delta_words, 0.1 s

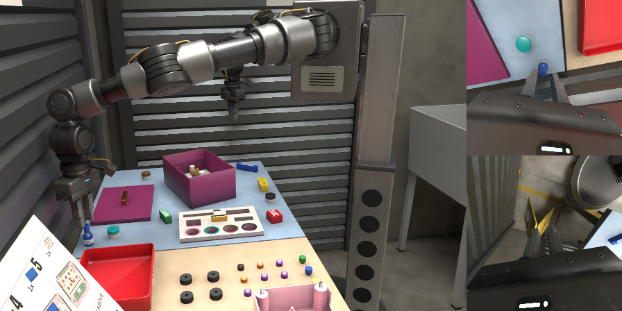R -10 421 1697, 0 100 0, 63 0 -78, 19. L -381 478 904, 1 100 0, -30 0 -96, 27. Base. Camera 553, -1 33 94, 100 2 0

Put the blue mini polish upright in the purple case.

R right 0 tipaway 0 L left 1 down 17 away 1 tipaway 0 B500500500
